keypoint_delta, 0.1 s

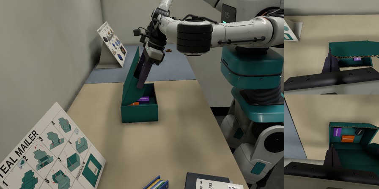R -33 389 1151, -40 91 -1, -7 -4 -100, 2. L -29 390 940, -40 92 -1, -11 -4 99, 2. Base. Camera 1358, -2 42 91, 100 5 0

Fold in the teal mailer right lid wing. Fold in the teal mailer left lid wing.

R525515500478489494479489503 L525516500477487496476487505 B500500500
